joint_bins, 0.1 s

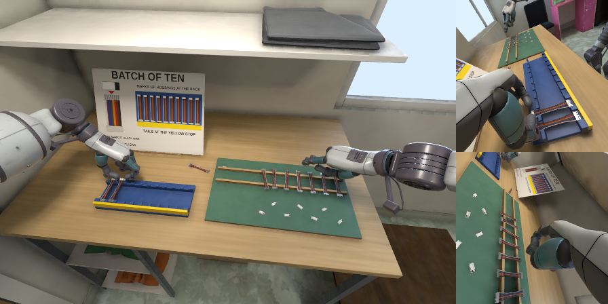R joints 122 77 -125 121 37 -19 18, 643 -323 92, 41 -10 -91, 57 80 18, 0, tips 44 96 117, 40 136 149, 7 50 80. L joints 79 57 -66 81 112 -79 -71, 663 357 31, -20 0 -98, -2 100 0, 7, tips 24 -39 133, 27 -78 135, 9 -54 92. Torso joints 469. Base. Head 0 46. Camera 203 0 631, 70 0 -72, 0 -100 0

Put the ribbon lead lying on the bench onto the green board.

128 128 128 128 128 128 128 0 128 128 128 128 128 128 128 128 128 128 129 128 130 128 128 129 15 128 128 128 128 128 128 128 128 128 128 128 128 128 128 128
